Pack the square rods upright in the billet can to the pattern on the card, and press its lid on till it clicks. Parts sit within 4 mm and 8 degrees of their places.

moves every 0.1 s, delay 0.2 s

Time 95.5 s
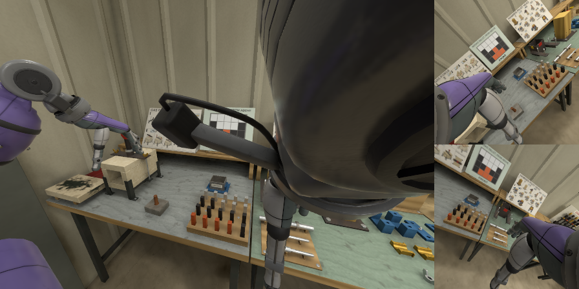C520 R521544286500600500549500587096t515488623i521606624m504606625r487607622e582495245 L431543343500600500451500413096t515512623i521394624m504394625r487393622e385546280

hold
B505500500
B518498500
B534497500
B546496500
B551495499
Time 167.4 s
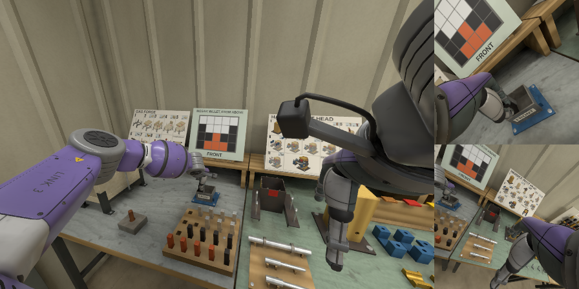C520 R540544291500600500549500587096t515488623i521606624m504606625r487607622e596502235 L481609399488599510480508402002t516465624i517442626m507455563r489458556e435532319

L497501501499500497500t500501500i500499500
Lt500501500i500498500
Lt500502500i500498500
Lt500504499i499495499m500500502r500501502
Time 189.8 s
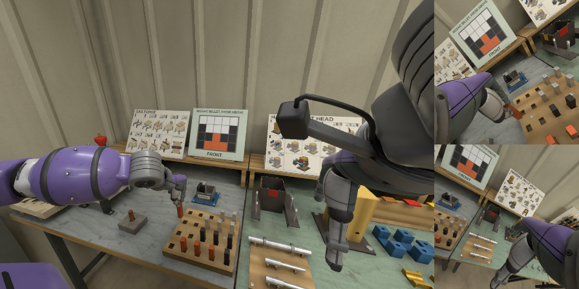C520 R540544291500600500549500587096t515488623i521606624m504606625r487607622e596502236 L469588356498600506478505403001t515465624i517441625m507456565r490459557e396532296

L519500548502500502500m500499499r500499499
L519501547502499502500
L519500548503499502500
L518501546
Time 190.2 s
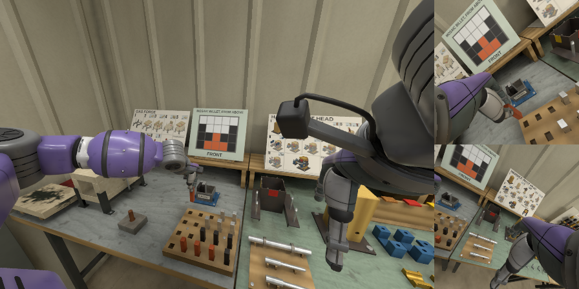C520 R540544291500600500549500587096t515488623i521606624m504606625r487607622e596502235 L477588376494600508479506402001t515465624i517441625m507456563r490457556e412525308

L516501542502500502500
L512503532503499502500
L507504520
L502503508
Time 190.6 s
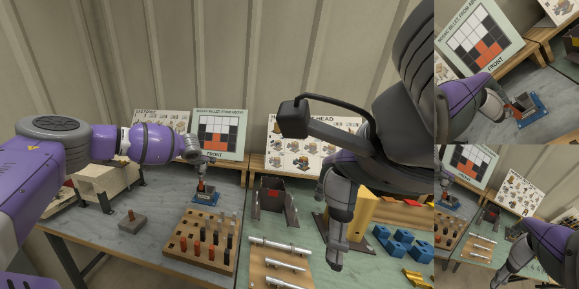C520 R540544291500600500549500587096t515488623i521606624m504606625r487607622e596502235 L484589392492599510480508402002t515465624i517441625m507455563r490457556e427523316

hold
L500500500
hold
L500503500501499501500
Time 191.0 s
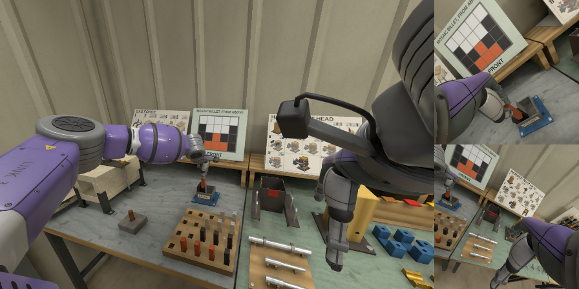C520 R540544291500600500549500587096t515488623i521606624m504606625r487607622e596502236 L484589395491599511480509402002t515465624i517441625m507455563r490457556e429523317

L500511500502496501500
L500516502502495501500
L501516506t506473488m500499499
L502517507501499502500
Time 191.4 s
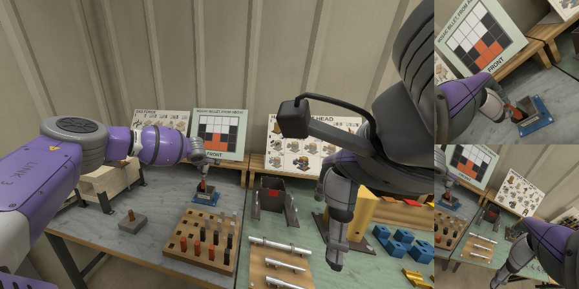C520 R540544291500600500549500587096t515488623i521606624m504606625r487607622e596502236 L484593395490599513484511402002t515465624i517441625m507455563r490457556e431525317

L504522504501500505500
L504527501500500506500
L502527501498500504500
L498523502
